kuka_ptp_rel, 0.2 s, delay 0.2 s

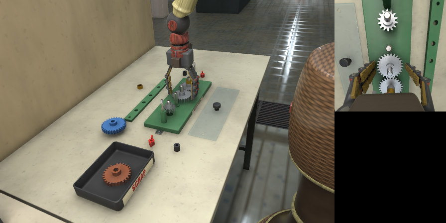R joints -4 36 33 85 0 25 -97, 609 43 47, 0 0 -100, 98 18 0, 94. Torso joints 351. Base. Camera 83 808 571, 52 -65 -55, -81 -58 -8

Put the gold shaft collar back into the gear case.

PTP_REL {A1 0.11, A2 -2.92, A3 -1.22, A4 1.08, A5 -0.01, A6 3.06, A7 -0.10}
